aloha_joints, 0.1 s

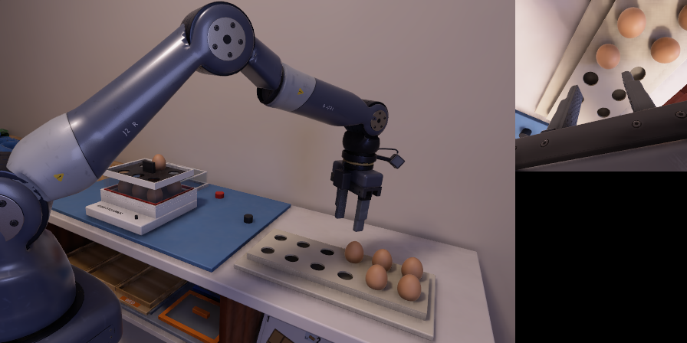R joints 36 57 48 0 75 4, 552 -354 122, 0 1 -100, -64 -77 0, 56. Torso joints 547. Base. Camera -139 -481 426, 85 44 -29, 48 -88 6
[0.625, 1.001, 0.835, 0.003, 1.312, 0.063, 0.51, 0.547, 0.000, 0.000, 0.000]

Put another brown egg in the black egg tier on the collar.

[0.651, 1.055, 0.787, 0.000, 1.301, 0.038, 0.51, 0.547, 0.000, 0.000, 0.000]
